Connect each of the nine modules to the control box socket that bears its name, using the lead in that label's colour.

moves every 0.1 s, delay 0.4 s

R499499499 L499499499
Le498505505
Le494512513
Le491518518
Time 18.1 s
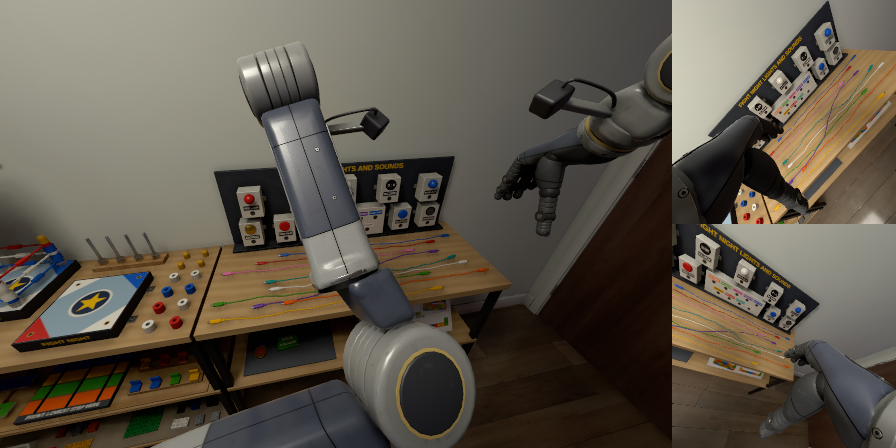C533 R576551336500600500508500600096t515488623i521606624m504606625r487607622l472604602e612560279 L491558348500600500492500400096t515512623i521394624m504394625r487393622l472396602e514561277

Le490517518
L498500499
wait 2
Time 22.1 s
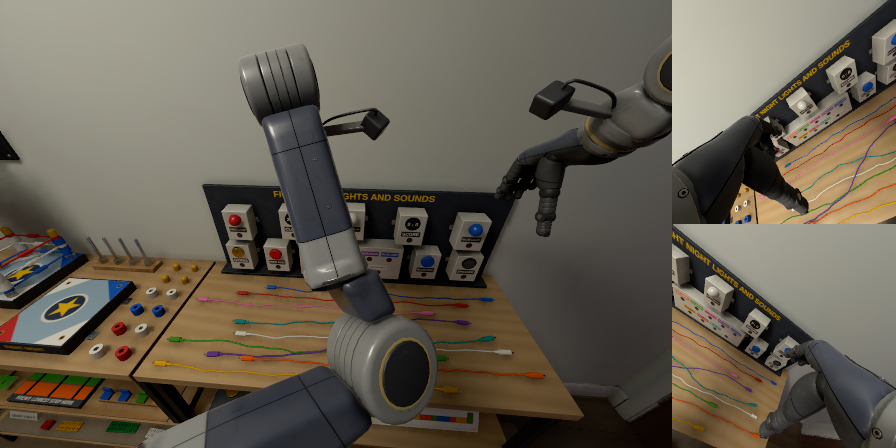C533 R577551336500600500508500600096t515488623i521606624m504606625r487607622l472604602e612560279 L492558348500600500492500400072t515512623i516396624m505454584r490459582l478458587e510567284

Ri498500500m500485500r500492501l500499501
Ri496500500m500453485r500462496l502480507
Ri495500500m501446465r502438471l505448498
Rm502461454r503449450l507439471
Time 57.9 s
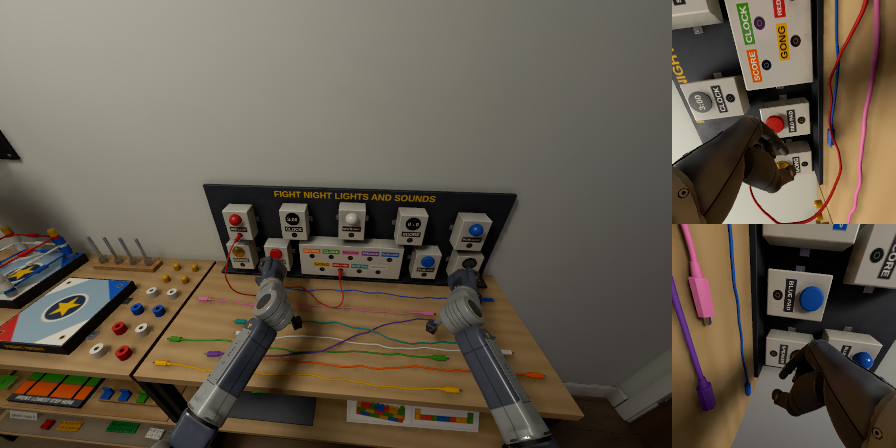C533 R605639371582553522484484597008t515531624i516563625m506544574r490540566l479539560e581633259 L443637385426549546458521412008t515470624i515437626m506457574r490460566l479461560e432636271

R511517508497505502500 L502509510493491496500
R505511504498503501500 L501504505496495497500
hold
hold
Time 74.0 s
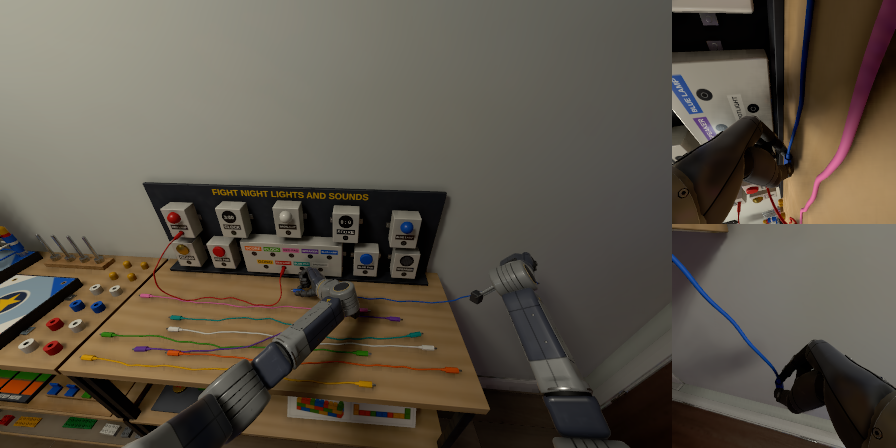C533 R636628369581559499507492599002t513534624i516557625m507544565r490542558l478541552e592621269 L470657388421559514488508401001t513465625i516442626m506456573r490460565l478461559e456621295

Lm500500497r500499497l500500498
L497501498500500500500
L498493496499503500500m500500497r500499498l500499498
R497498499500499500500 L499485494499507500500
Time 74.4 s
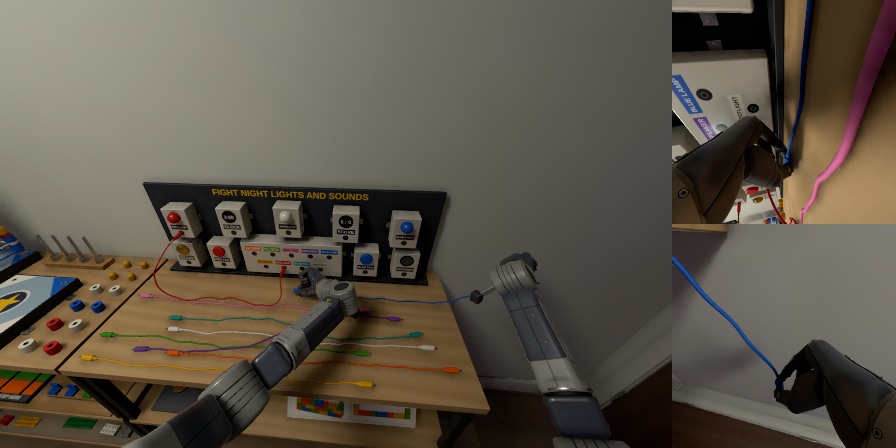C533 R636628369581559499507492599002t513534624i516557625m507544565r490542558l478541552e592621269 L470657388421559514488508401000t513464624i516442626m506456569r490460561l479460555e456621295

R486496496498493498500 L501482489499511501500t503486496i503516495m500500497r500499498l500499498
R475495493496486496500 L502485482499514502500t503491498i502511497
R470495492495483496500 L503488480499514502500t502492498i501510497m500499499r500499499
R469494493495482496500t501507498 L503490482499514501500t502490497r500499500
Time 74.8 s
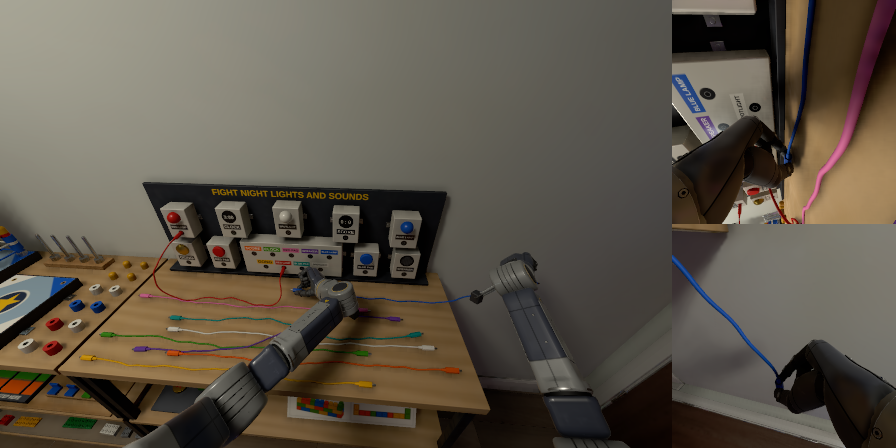C533 R635628369581559499507492599002t513534624i516557625m507544565r490542558l478541552e592621269 L470654386422559518483508402000t513464624i516442626m506456566r490459558l478459553e453623293

R468495495495482495500 L504491484499513501500t502490497l500500501
R468495496495482495500 L504492485499513501500i502509497m500500501r500500501
R468494496495482496500 L504492487499514501500
R468494496495482496500t501508498 L504491489499514502500
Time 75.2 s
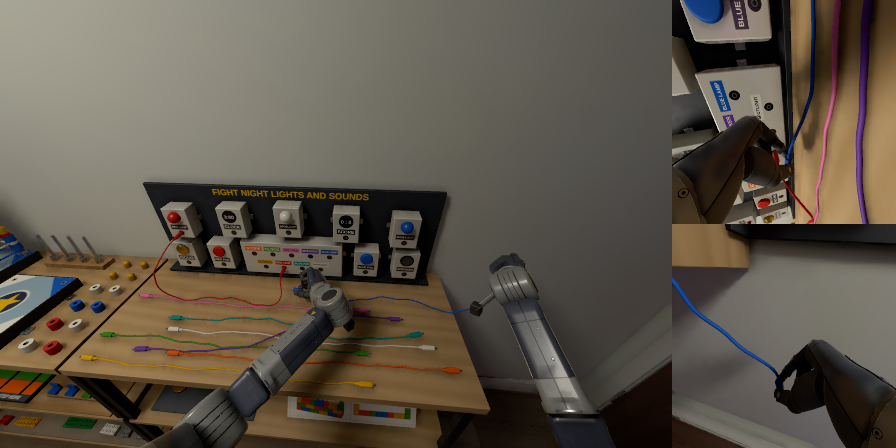C533 R624626367582555515483499598002t513534624i516557625m507544565r490542558l478541552e591625263 L472648380426558533463506407002t513466625i516443626m507455564r490458556l478459551e445631284

R466494498495482496500t501507498e508496497 L506490492499514502500
R465493499494482496500 L507490495499515501500e490501494
R464493500494482496500t501508498 L508490496499515501500
R462493501495482496500t501507498 L509489497499515501500
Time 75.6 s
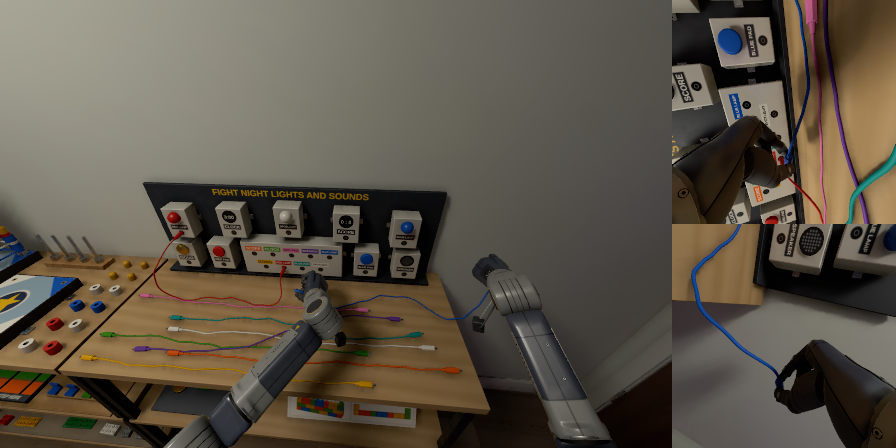C533 R611624366580551531460507591002t513534624i516558625m507544565r490542558l478541552e592627259 L474645375432557546447504416002t513465625i517443626m507455565r490458557l478459552e441634278

R460492502495482496500 L511489497498516501500
R460492502495482496500 L511489497499516501500
R460492502495482496500 L511489498499516501500
R459492503495482496500 L511489498499517502500
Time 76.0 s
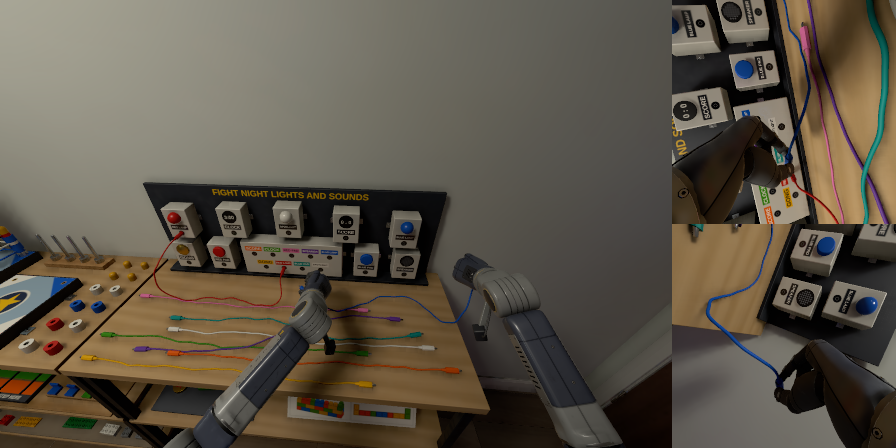C533 R594621367571549550435519573001t512534624i516558625m507544565r490542558l478541552e595624259 L478640374444557561427501432001t513465625i517443626m507455565r490458557l478459552e437636274

R459491504495482496500 L512489498499517502500
R460492504495482496500 L511490498498517501500
R461492504495482496500t502508498i501493498m500500499 L511490498498518501500
R463492505495482496500t502510497i501491497r500500499 L510491500499518502500i501510496
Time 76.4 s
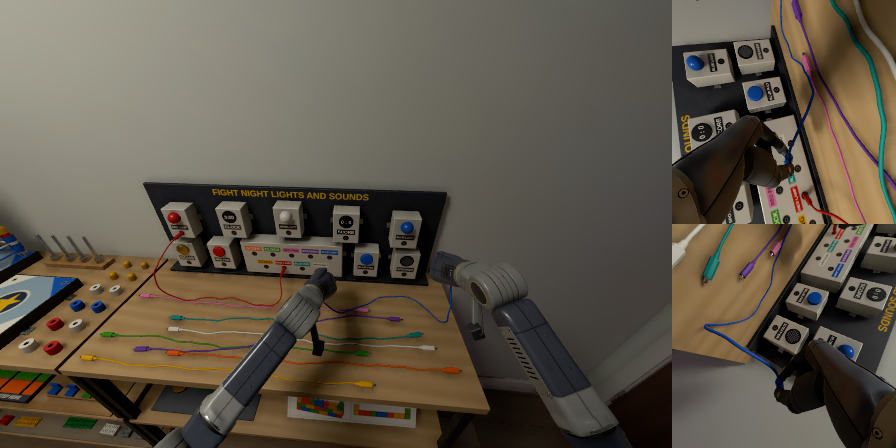C533 R575618369558549564419529551001t512534624i516558625m507544565r490542558l478541552e597619266 L484636373459556572412498452001t513465625i517443626m507455565r490458557l478459552e433635275

R470493508496485496500t502511497i502490497m500500498r500501498l501501499 L507494503498519502500i501510497
R480495511497488497500t502513496i502488496 L505497509498519501500i501509497
R487496518497490498500t502511497i502490497 L502499521498518501500t501489497i501511497l501500500
R492497523498493499500t501506498i500494498 L502500532499516501500t501491498i501510497m500500499
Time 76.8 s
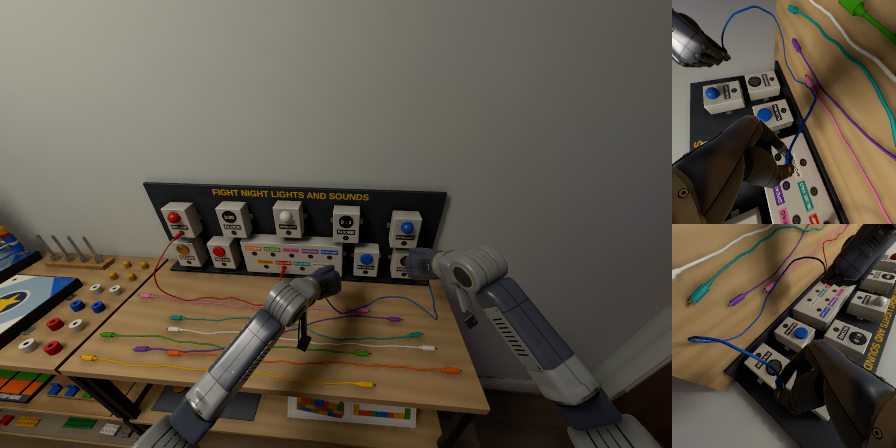C533 R558615372543552574411538525001t513535624i516558625m507544565r490542558l478541552e598612275 L490632374478557579403494477001t513465625i516443626m507455565r490458557l478459552e428631279

R496498523499496499500t502507498i501494498 L502499534499511500500t502490497i502511496
R499499519m500500501r500499501l500499501e496488512 L502499528500505500500t502488497i502512496r499499499l500500499
R500499509500499500500t501507498i501494498 L502499514t502489497i502510497m500500499
R501498501 L501499502t502490497i501509497
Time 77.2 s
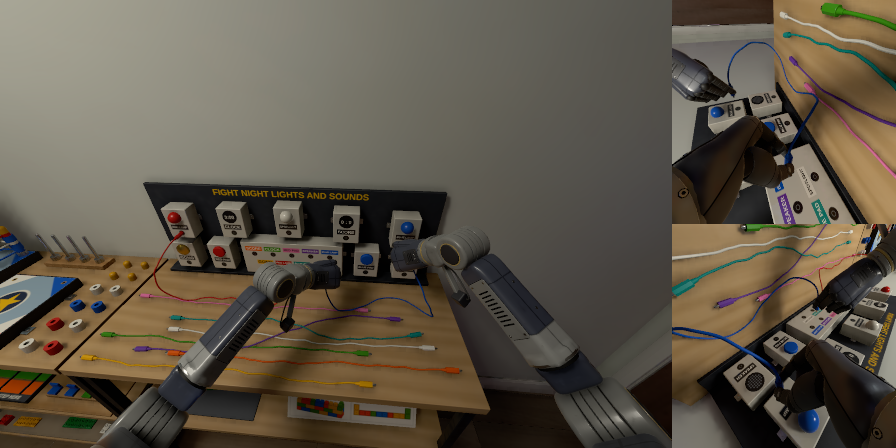C533 R551613380533554578410542510001t513535624i516558626m507544563r490543556l479542551e595605283 L493631383498559581400491504002t513465625i516443626m507455565r490458557l478459552e422622289

Rm500500501 Lm500500501r500500501l500500501
hold
hold
hold
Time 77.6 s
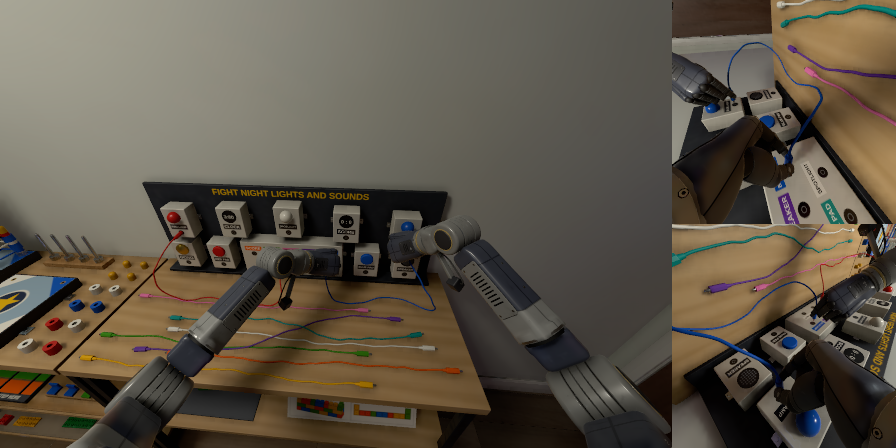C533 R551613385532554578410542508001t513535624i516558625m507544564r490542557l478541552e594601286 L494631390501559581401491508001t513465625i516443626m507455564r490457557l478458551e423617294

R500500499 L500500499
R500501499 L501501499
hold
hold
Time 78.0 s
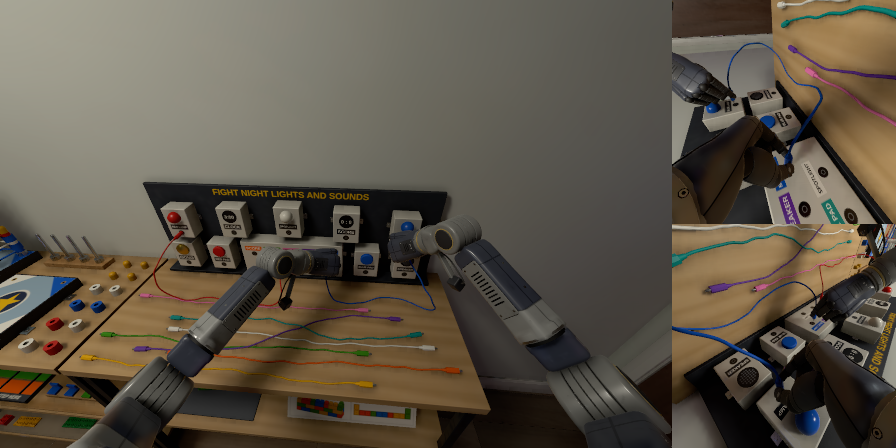C533 R551613385532554578410542508001t513535624i516558625m507544565r490542557l478541552e595601286 L493631390501559581401491508002t513465625i516443626m507455565r490457558l478458552e423617294

hold
R500498501498501500500t502510497i501491497 L501498501499500500500t501488497i502513496
R500497503497503500500i501490497m500500499r500501499 L502498502t501487496m500500499r500500499l501500499
R500498503498502500500t502511497l500501499 L502498503i502513495
R499499503i502490497m500501498 L501499503t502487496m500500498
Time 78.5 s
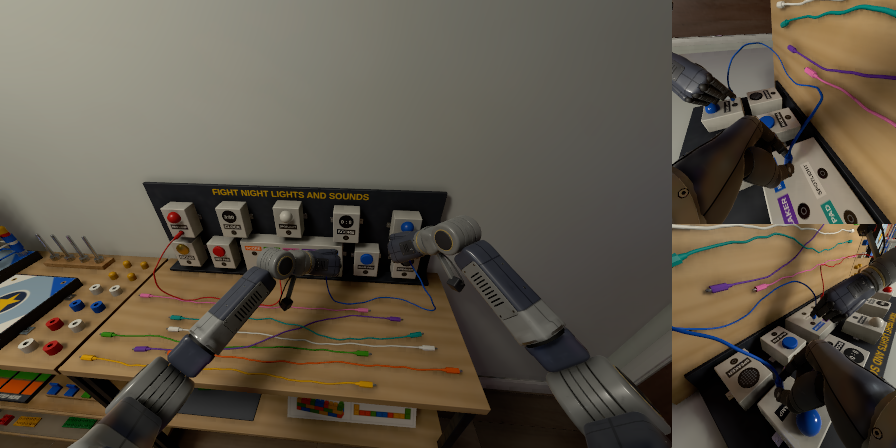C533 R551613385532554578410542508001t513535624i516558625m507544565r490542557l478541552e594602286 L494632390501559581401491508002t513465625i516443626m507455565r490457558l478458553e423617294

R500499503r500500499 L500499503r500500499l500500499
R500499503 L500499503
R500499504 L501499504i502513496
R500499504 L501499504501500500500
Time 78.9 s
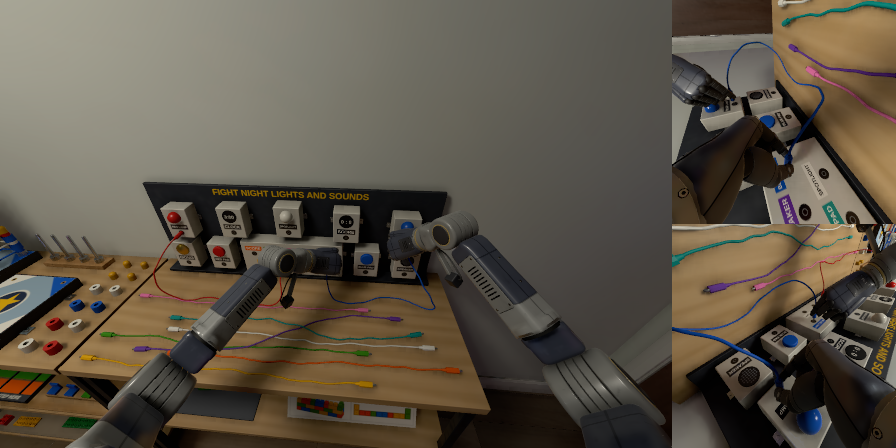C533 R551613387534556576410543509001t513535624i516558626m507544564r490543557l478541552e593600288 L494631391501560580401491508001t512465625i516443626m507455564r490457557l478458552e424616295

R501499504t501512496i501489496 L498499505t502486495i502514495
R503499505t502514495i502487495 L496499506t502483495i503516494
R503500506501501500500t502516494i502485494 L498500506t502481494i503519493
R501501506t502518493i502483493 L499500506t503479493i504520492
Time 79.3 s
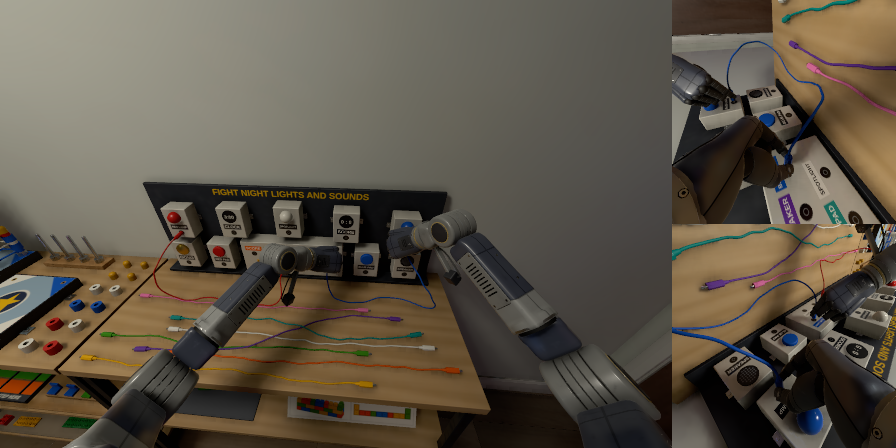C533 R551613389534556575410542508001t513535624i517558626m507545563r490543556l478542551e593599289 L495631393501560580401491508001t513465625i516443626m507455563r490457556l478458551e425615297

Rt502520492i502481492 L499500505t503477491i504522490
Rt503523491i504479491 Lt502475490i501525488
Lt503477491
Lt506477491
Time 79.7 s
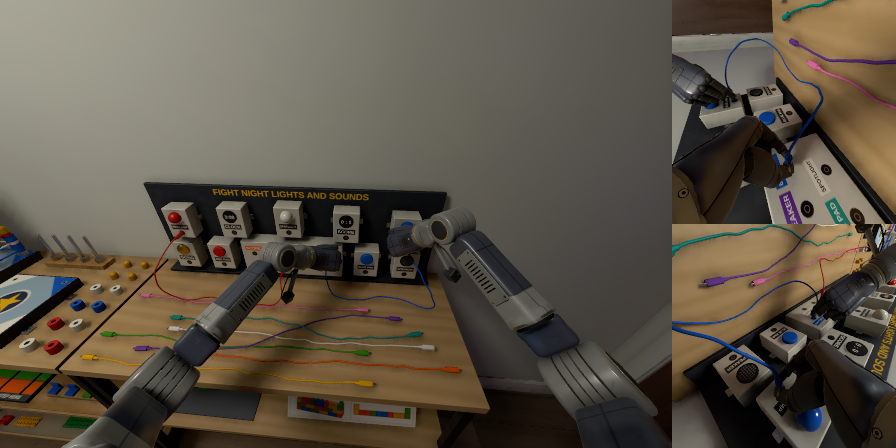C533 R552612390534556576410542509001t514535624i517557625m507545563r490543556l478542551e592598291 L494631395502559580401491508001t513465625i516443626m507455563r490457556l478458551e425614298

hold
hold
hold
R501500501t502522492i504480492 L500500501t507478491i502524489
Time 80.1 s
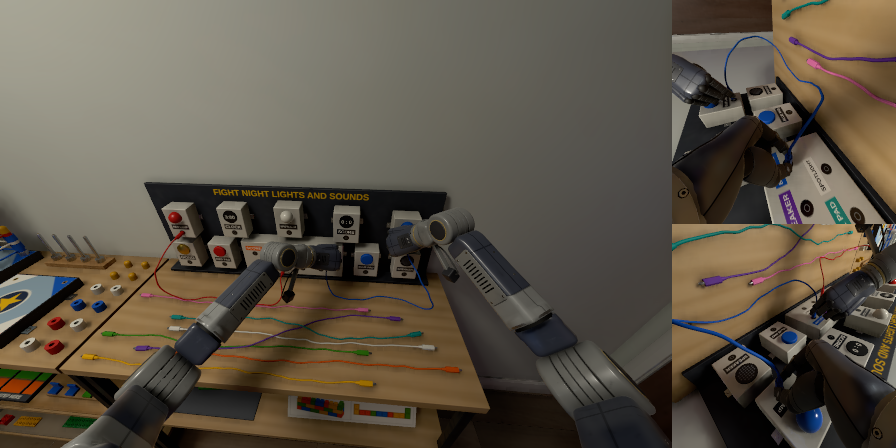C533 R551613391534556575410542509001t514535624i516557625m507545563r490543556l478542551e592599291 L494631396501559580401491508000t511463624i518443626m507455563r490457556l478458551e425614299

R501500499500500500500t501516495i502485495 L501500499t506483495i501518493
R501500499t501505498i501495498 Lt502494498i500506498
R501500499t500499500i500501500 Lt500501500i501499500
Rt500498500i500502500 Lt500501500i501498500
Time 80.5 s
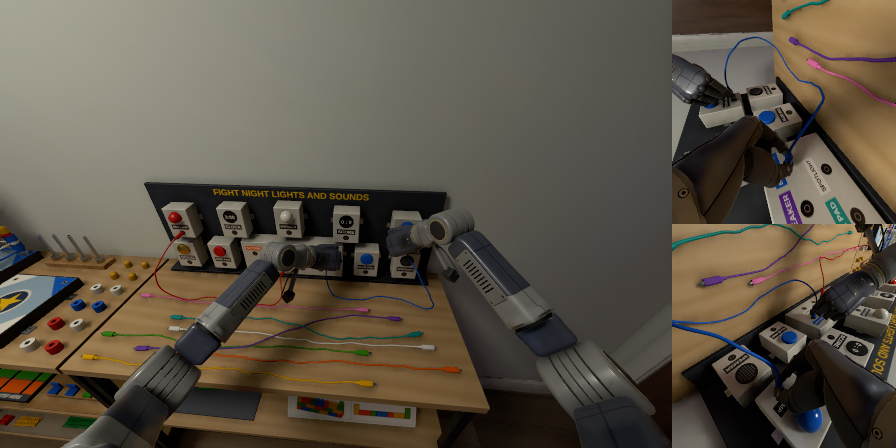C533 R551613391534556575410542509001t514535624i516557625m507545563r490543556l478542551e592599291 L494631396501559580401491508000t511463624i518443626m507455563r490457556l478458551e425614299

Rt501497500i500503500 Lt500502500i500497500
Lt500503500i500496500
Lt502505499i498495499m500501505r500501502l500501504
Ri499502500m500498503r500499502l501498502 Lt503503500i498497499m500501506r500502506l500501503
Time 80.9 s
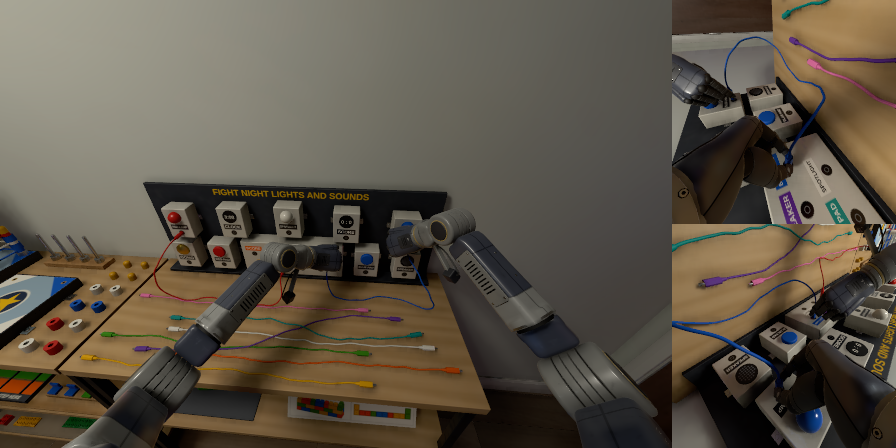C533 R551613390534556575410542509003t513534624i516558625m507545563r490543556l478542551e592599290 L495631395501559581401491508002t511466624i518442626m507455563r490457556l478458551e425614297

Rm500499503r500498506l500499503 Lt503501500m500500506r500500505l501502506
Rm500499507r500498506l501498505 Li499500500m500500506r500500503l501500503
R500500498501499500500i500501500m500500504r500500502 L500500498501500500500i499501500m500500505r500500502l500500503
R500502493507496499500r500500502l500500502 L499502493508501499500m500501503r500500502l500500502e494509489
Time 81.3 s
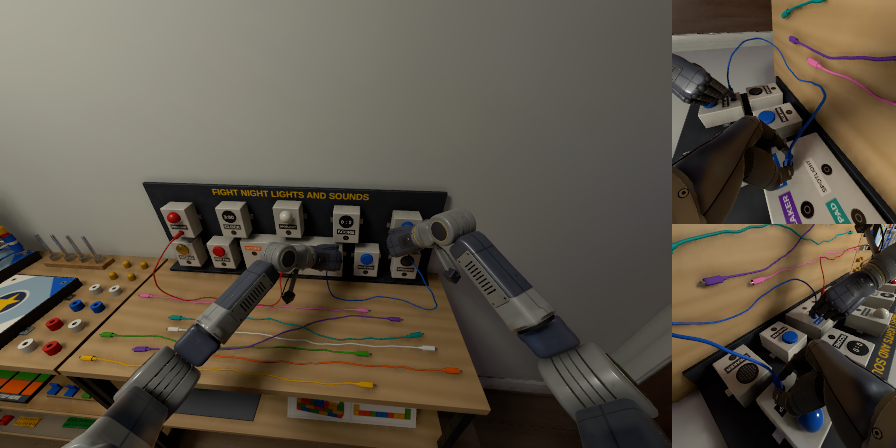C533 R551613389534556575410542509007t514531624i516561625m507545563r490543556l478542551e592599289 L495631395501559581401491508008t512469624i517437626m507456566r490458558l478459553e425614297

R501503487514493499500m499500502r500500502l500500502 L498504487515502499500m500500502r500500502
R501503484517491499500 L498504485519502498500r500500502
R501503485516491499500m500500502r500500502l500500502 L498503486518502498500l501500501
R500502491510495499500m500500502r500500502 L499502491511501499500
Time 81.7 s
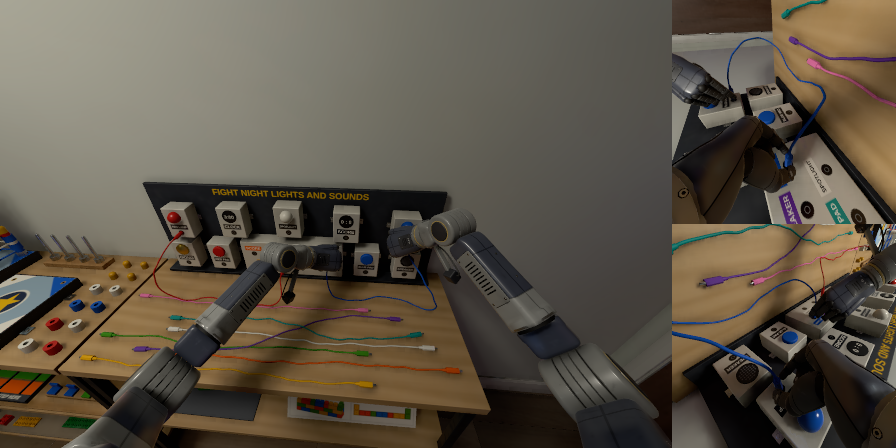C533 R551613389533555577410542509007t514531624i515563625m507544569r490541562l479539556e593601287 L495631394502557582401491508008t514470624i516437626m507456573r490459563l478460557e424616295

Rm500500502 L499500497504500500500r500501501l500501501
Rm500500502l501500501
R500500500500500500500m500500502
L500499499
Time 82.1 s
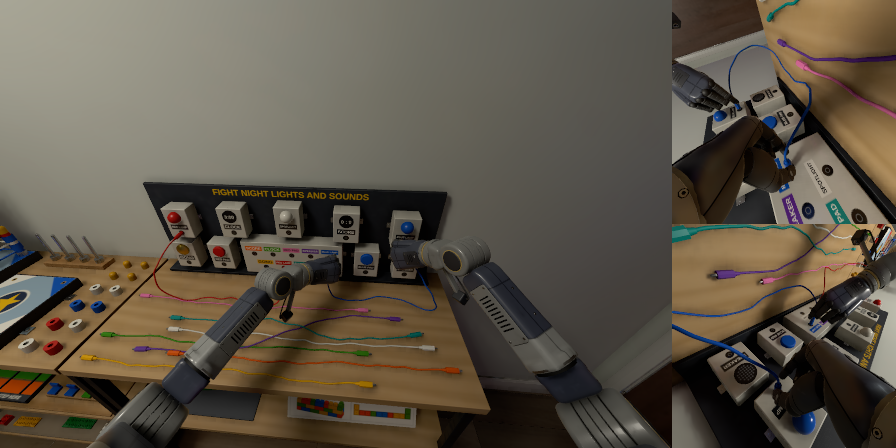C533 R551614384524537590410542507007t514531624i515563625m506543571r490541564l478539558e597611277 L494632390505537593401492509008t514470624i515437625m507456574r490459565l478460559e422625285

hold
hold
L500499499
R499499498 L500498499
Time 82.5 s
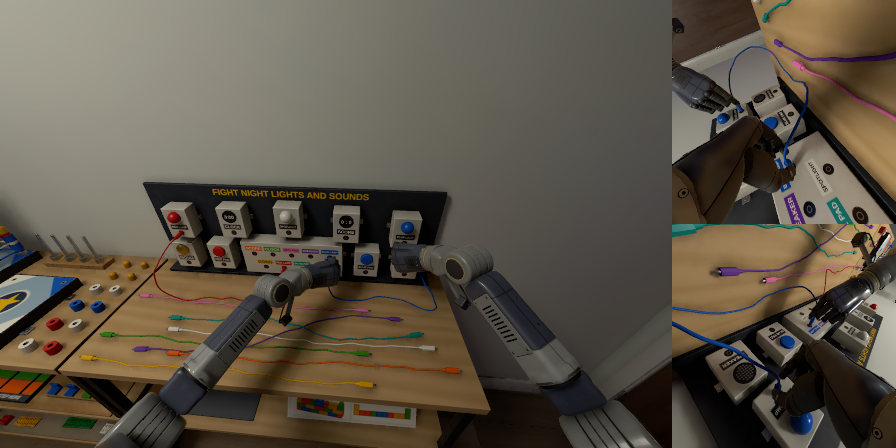C533 R551614384524534591410542508007t514531624i515563625m506543573r490541566l479540559e597612275 L494633389505534594401491509008t514470624i515437625m507456574r490460566l478461560e422626283

hold
hold
R500499499
hold
R501500500501499500500t501500500i500498500 Lt501499500i500502500
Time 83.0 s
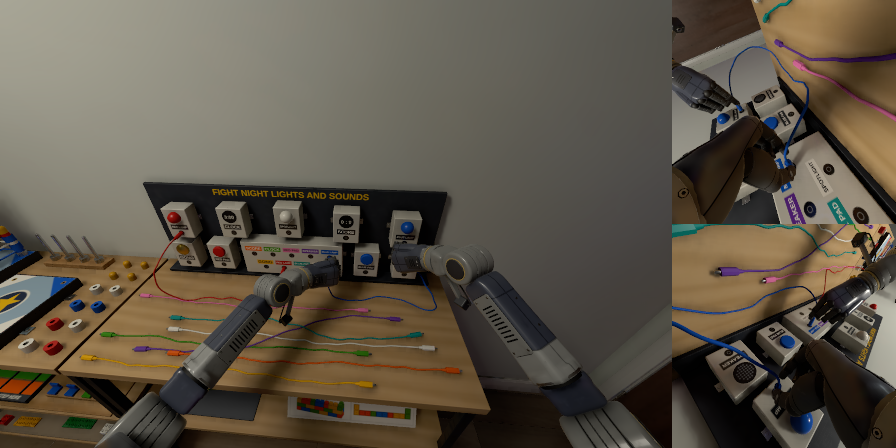C533 R551614384524534591410542508007t514531624i515563625m506543574r490541566l479540559e597612275 L494632389505534594401491509008t514470624i515437625m507456574r490460566l478461560e422626284

R503501501503499500500t501505499i501494498m500500499r500500499l500500499 L498499500501500500500t501494499i501506499m500500498r500500499l501499498
R503501500503499500500t500504500i500495500m500500501r500500501l500499500 Lt500495500i500505500m499500500r500500501l501500500
R501500499502499500500m500500501 L499499500i500504500r500500501
Rt500502501i500498501l500500501 Lt500498501i500504501m500500501l500500501
Rt500503500i500496500 Lt500497500i500501500
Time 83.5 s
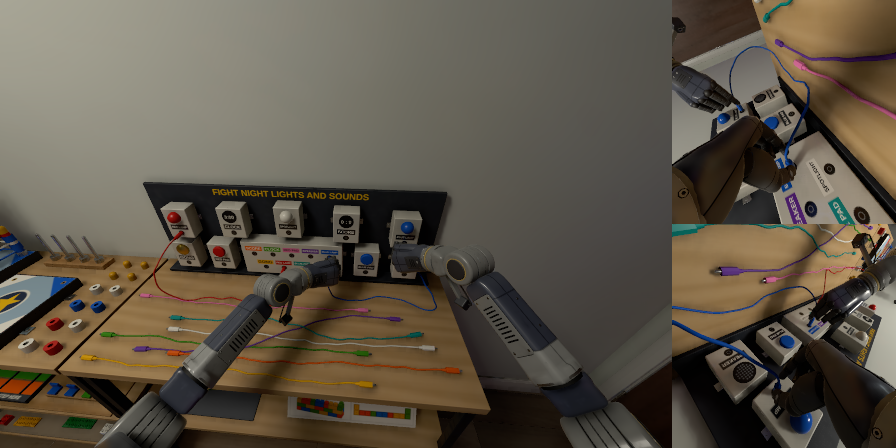C533 R552614384523532592410542508005t515532624i516560625m506543574r490541565l479540559e597613275 L494632390505533594401491509005t515468624i516440625m507456574r490460565l478461559e422626284

Rt500504500i500495500 Lt500495500i500499499
Rt500504500i500499500 Lt500495500
Rt501502499i501497498r500500499 Lt500498499i501506499
Rt501508498i502491497m500500497r500500497l500500498 Lt501496498i502512498m500500497r500500497l500500498
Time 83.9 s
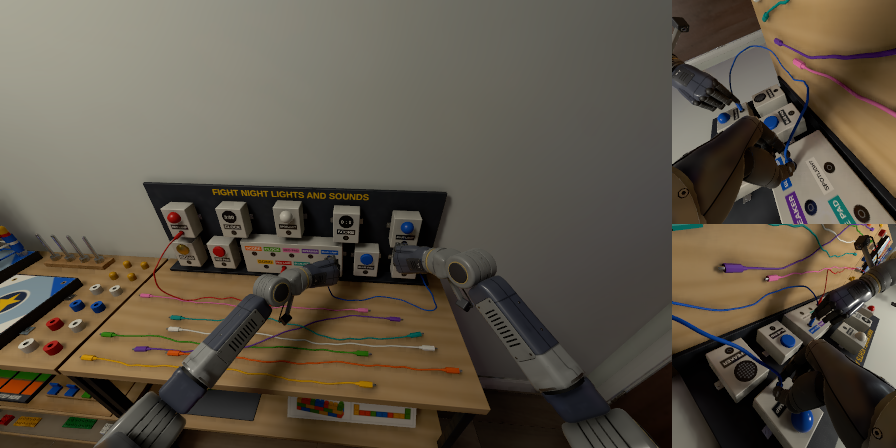C533 R552614384522530593410542508000t515535624i516557626m506543574r490541566l479539560e597614274 L493632390505533594401491509000t515464625i516443626m506456574r490460566l479461560e422625284

Rl501500497 L500499499t500497498i501511497l501500497
Ri501491498m500500497r500500497 Lt500494498i501508498m500500497r500500497
Rm500500497r500500497l501500497 Li501507498m500500497r500500497l501500497
Ri501491497m500500497r500500497 Lt501492498m500500497r500500497
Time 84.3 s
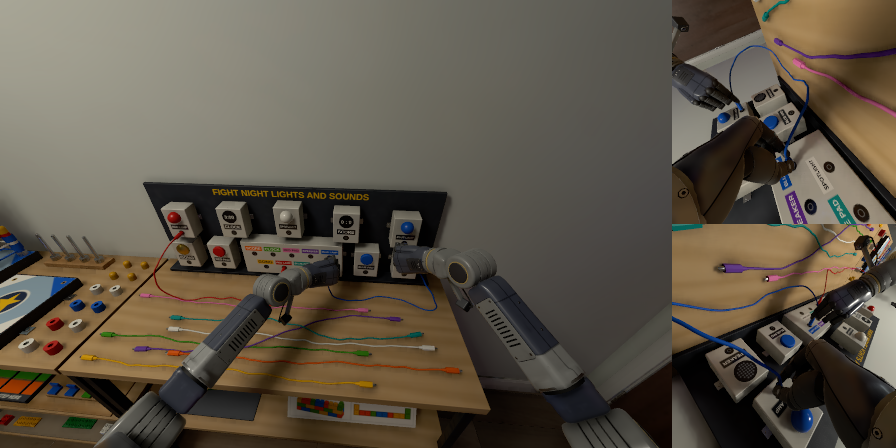C533 R552614384522530593410542508000t515537624i516556625m506543574r490541566l479539560e597614274 L493632390505533594401491508000t515462625i516443626m506456574r490460566l479461560e422625284

Rt500508497m500500497r500500497l500500498 Lm500500497r500500497l500500498
Rm500500497r500500497l500500498 Li502508497m500500497l500499498
Lm500500497r500499498
Rm500500497r499501498l500501498 L499500500m500499498
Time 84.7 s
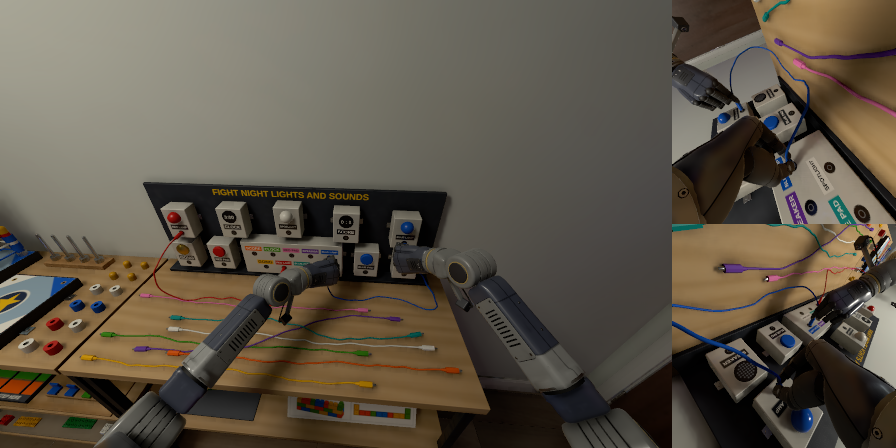C533 R552614384522530593410542508000t515537625i516554626m506543569r490541561l479539556e597614274 L493632390505533594401491509000t515463624i516446626m506456569r490460561l479461556e422625284

Lt501492497r500499498l500499499
hold
hold
R498501502 L501500501t500492498m500500499r499499499l500500499
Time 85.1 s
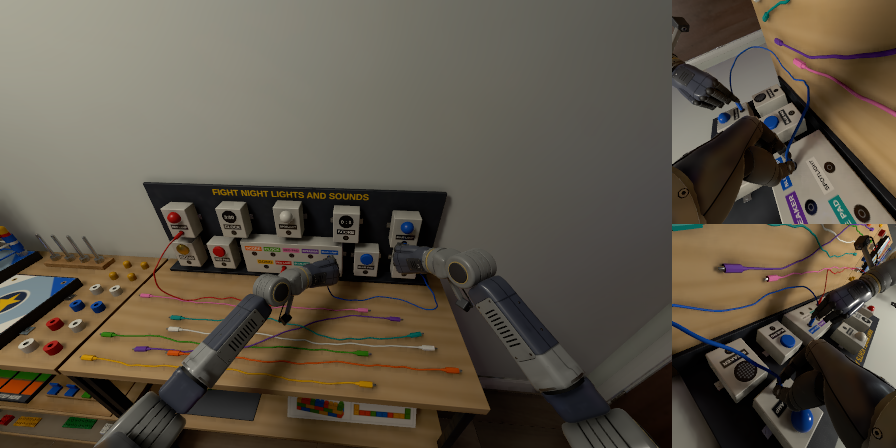C533 R552614384522530593410542508000t515537624i516554626m506543567r490540559l479539554e597614274 L493632390505533594401491509000t515463625i517446626m507456566r490459559l479460554e422625284

R497503505 L502500504
R498502508501500499500 L500500506501500500500
R501500511502501499500 L498500509501499500500
R503498515 L497501513501499501500
R504498519 L496501516502499500500
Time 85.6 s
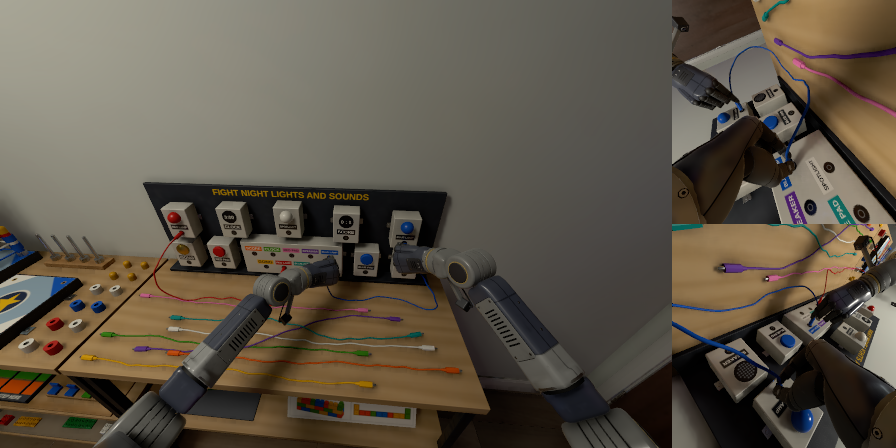C533 R552615385522531593410542508000t515537624i517554626m506543565r490541558l478540553e596614275 L494632391505533594401491509000t515463624i517446626m507455565r490458557l478459552e422625285

R504498518502501499500 L495501517502498500500
R504499517 L496501515
R502501510500500500500 L497501510500499500500
R501500504 L498500505499500500500
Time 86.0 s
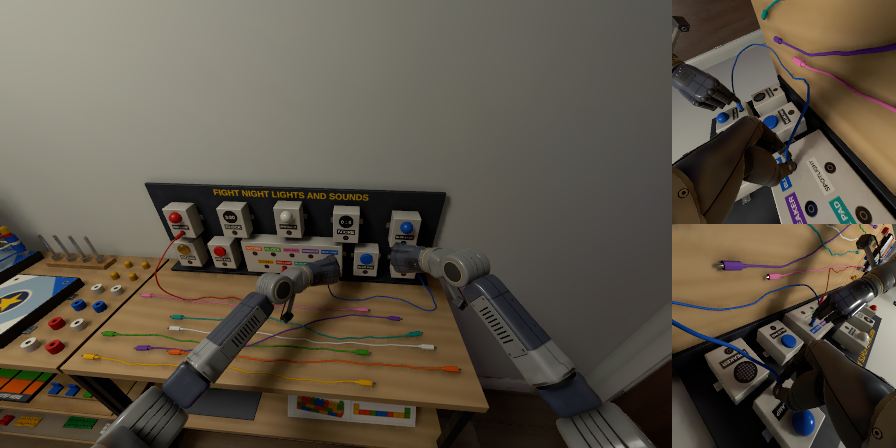C533 R552615388523530593410542508000t517536624i517553625m506543565r490541558l478540553e596613278 L494632393505533594401491509000t516463625i517446625m507455564r490458557l478459552e422624288

R500500503500500500500 L499500504
hold
R501500504500500500500
hold
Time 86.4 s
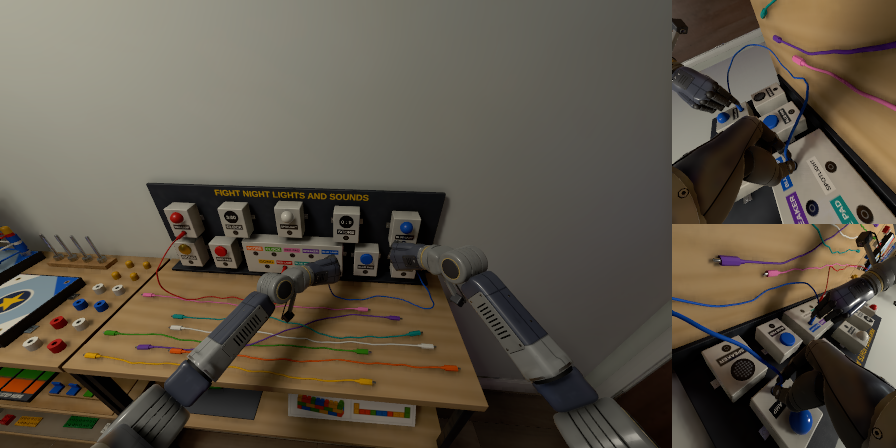C533 R551614389522529593410542508000t516536624i517553625m506543565r490541558l478540553e596613278 L494632393505532594401491508000t516462624i517445626m507455564r490458557l478459552e423625288

hold
R500500501 L499499501500500500500
R499499497500499500500t500509498m500501500r500501500l500501500 L500499498
Rt500506499i500496499m500500502r500501501l500500501 L501499498t500496498i500505498m500501502r500500502l500500502
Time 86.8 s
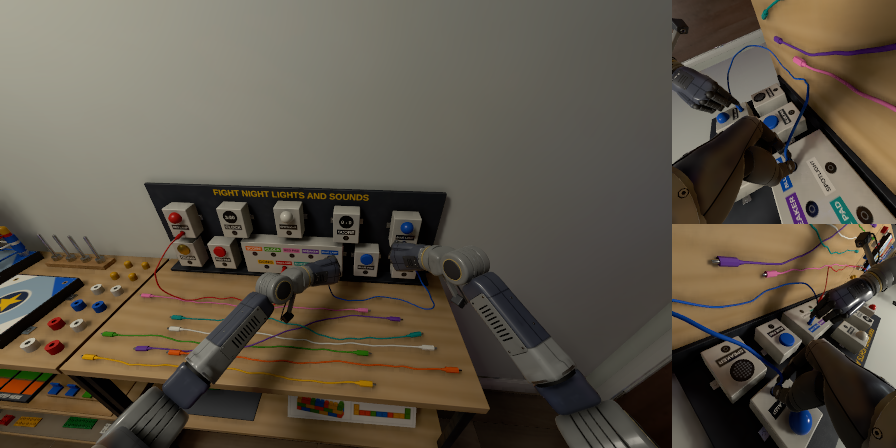C533 R551614387522530593410542508000t515536624i517553625m506543565r490541558l478540553e596613277 L494632392505533594401491508000t516462624i517445626m507455564r490458557l478459552e422625287

Rt500500499i499504500m500500504r500498503 Lt500502499i499497499m500501507r500500504l501501504
R498499498500500500500t500495500i499509500m500500508r500499506l501498505 L500498498t500506500i498492500m500501508r500502508l501502507
R498499498t500495500i499509500m500500507l500499503 Lt499506500i498492500m500500505
Rt500495500m500500505r500500504l500500502 Lt500505500m500500502
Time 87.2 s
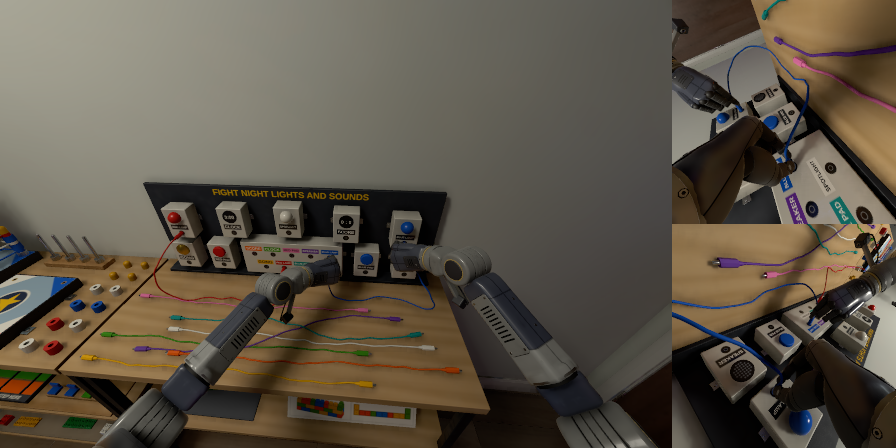C533 R551614386522530593410542508000t515536625i517554626m506544565r490542558l478541553e596613276 L494632391505533594401491508000t515463625i517445626m507455564r490458557l478459552e422625285

Rt500498500l500500502 Lt500502500m500500502
Rr500500502
R499498498500501500500 L501498497
R495491491499505502500t500501500l501500501 L502491490499497499500
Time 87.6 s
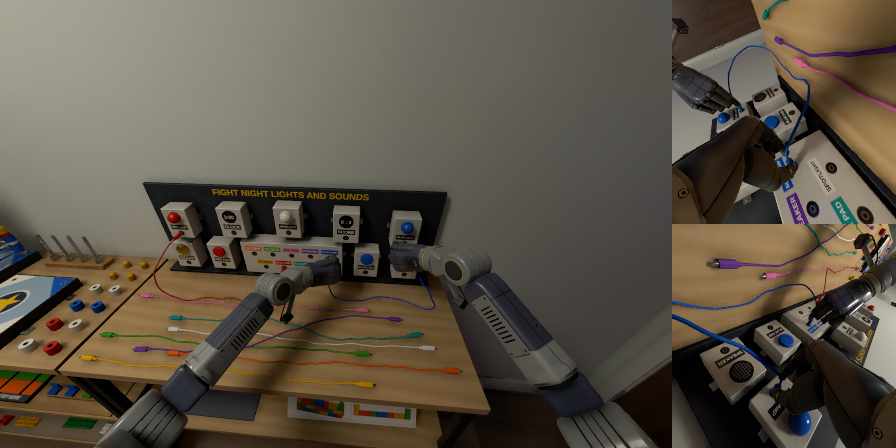C533 R550614385522530593410542507007t515531625i515563626m507544574r490540564l478539557e596613275 L494632390505533594401491508007t515469624i515438625m507456572r490460565l479461559e422625284

R490485483498509504500l501500501 L501484482499493498500
R491487477498513505500 L498486476499490496500
R495491475499516506500 L494492474500489494500
R499495476499518508500 L487496476501489492500
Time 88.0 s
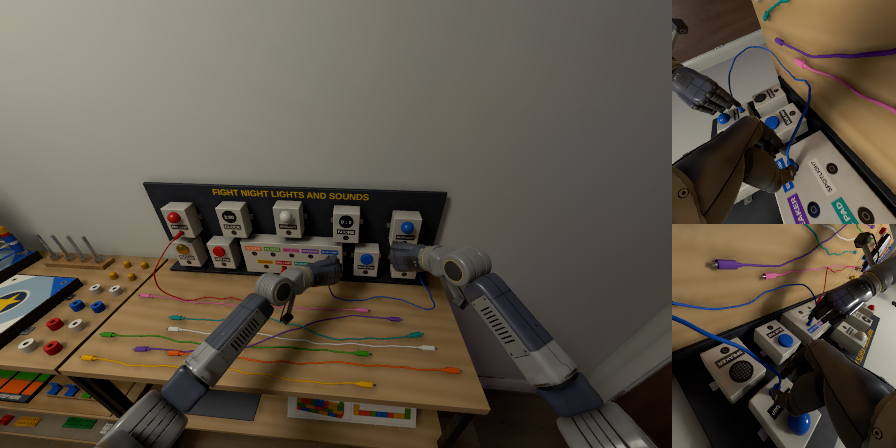C533 R550613385523531592410542509008t515530625i515563626m507544574r490540566l478539558e596613275 L494631390504533594401491508008t515470624i515437625m507457574r490460566l479461559e422625284

R501497478499518508500 L480498479501490491500
R502498479499518508500 L477499481500491490500
R503498480499518508500 L475499482501491489500
R504498481500518508500 L474499483501491490500
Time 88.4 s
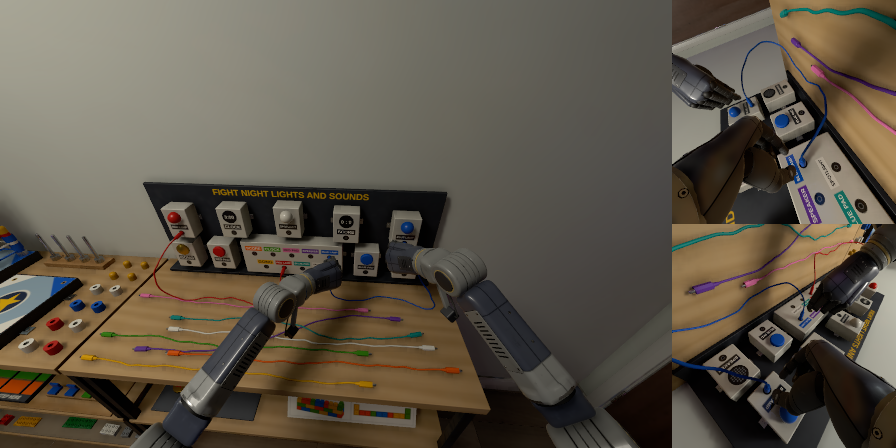C533 R548608374541536584410533530007t515531625i515563626m507544574r490540566l479539559e592618274 L491626379492534594400500491008t515470624i515437625m507457574r490460566l479461559e429635271

R504498482500518507500e491505501 L473499483501491490500
R505499483501518507500e491504502 L471499484500490491500
R505501484501518507500 L468500486500488492500
R506506484502518507500 L463502487499486493500
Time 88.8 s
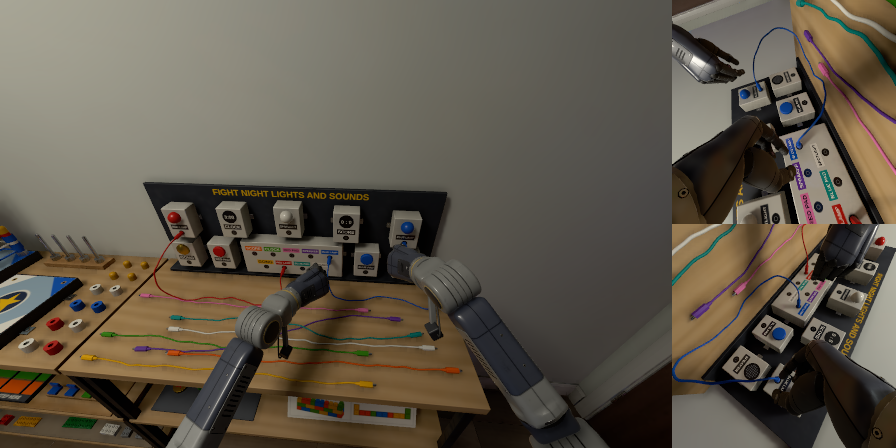C533 R550608365557543570418522553007t515531625i515563626m507544574r490540566l479539559e586623273 L480626371485535592404516478008t515470624i515437625m507457574r490460566l479461559e435641255

R507511485503518506500 L458504489499484494500
R508516486503517506500 L454507490498482495500
R508519488502516506500 L452508491498481496500
R508522489502516505500 L452508493497481496500
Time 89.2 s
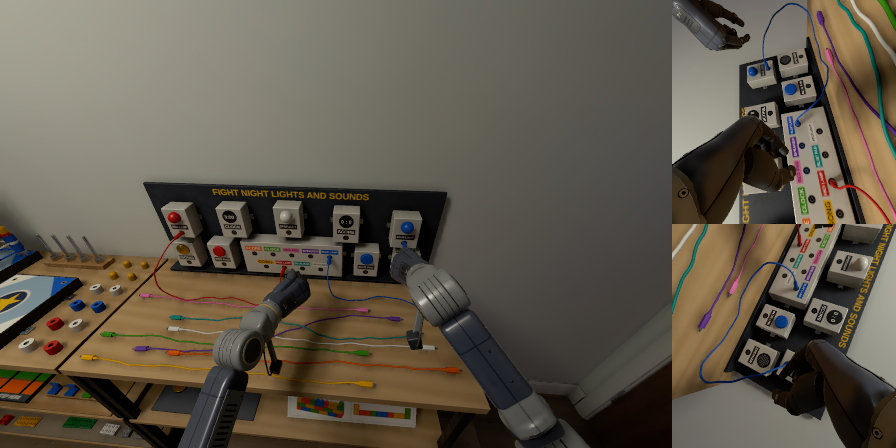C533 R553609358568548556431514571007t515531625i515563626m507544574r490540566l479539559e583624274 L468626366476538589411527464008t515470624i515437625m507457574r490460566l479461559e441643245

R508523489503516504500 L452509494497481496500
R508523489503515504500 L451509494497481497500
R509523490502514505500 L452510495497481498500
R509523491502514505500 L452509496496481498500
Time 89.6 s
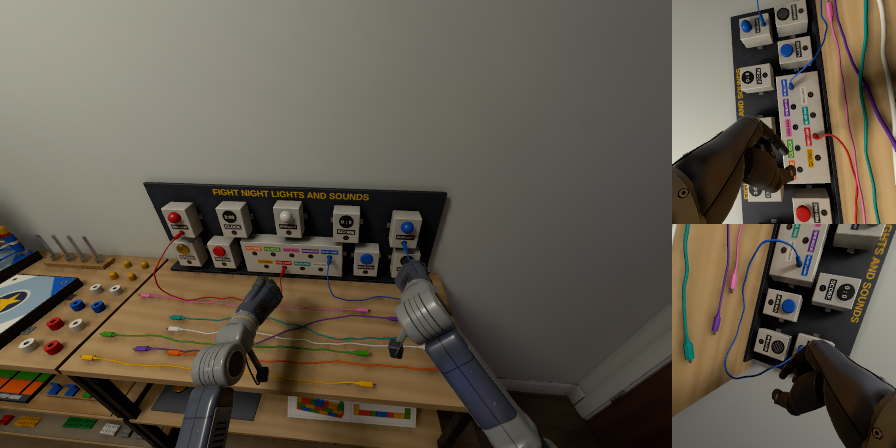C533 R557616352575553539451505587007t515531625i515563626m507544574r490540566l479539559e578630269 L447629362456543579426532441008t515470624i515437625m507457574r490460566l479461559e450643236

R509523491503514504500 L452509496496481497500
R508522491503514503500 L453508497496481497500
R508520492502514503500 L455508498495481498500
R508514495502514502500 L460505500493482499500e471498522
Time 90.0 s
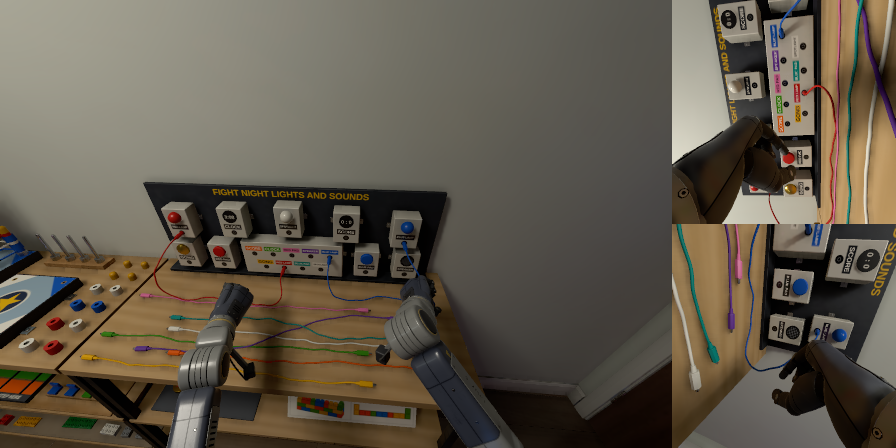C533 R561628347578558522474498597007t515531625i515563626m507544574r490540566l479539559e573636261 L423634359436549559450531419008t515470624i515437625m507457574r490460566l479461559e450643237

R507508498501514501500 L465502502491483500500
R506503500501512499500 L471500503488487500500
R504501500502509498500 L481499504486492500500
R502500499501505498500 L491498501491496500500
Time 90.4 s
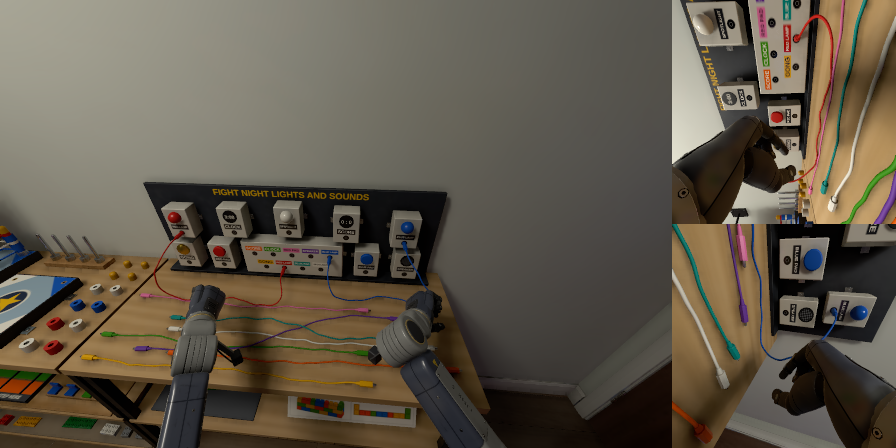C533 R565637344579561508495494600007t515531625i515563626m507544574r490540566l479539559e570637258 L403638358424556535475525406008t515470624i515437625m507457574r490460566l479461559e441643244

L498498499497498500500
hold
hold
hold
